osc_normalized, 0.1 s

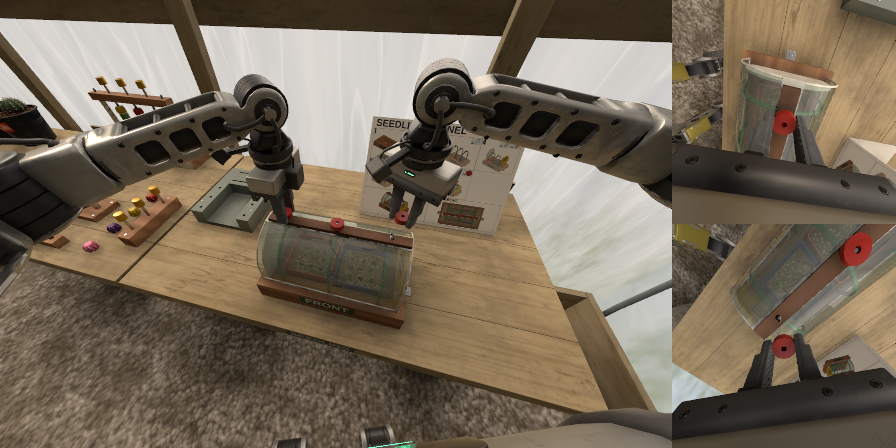R 402 -164 234, 0 0 -100, 77 64 0, 26. L 461 61 210, 0 0 -100, 94 -35 0, 25. Base. Head -6 47. Camera 119 -8 532, 68 -7 -73, -10 -99 0

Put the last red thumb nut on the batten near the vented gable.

[-0.023, 0.023, -0.012, 0.000, 0.000, 0.000, 1.00, 0.000, 0.000, 0.000, 0.000, 0.000, 0.000, 1.00, 0.000, 0.000, 0.000, 0.000, 0.000]
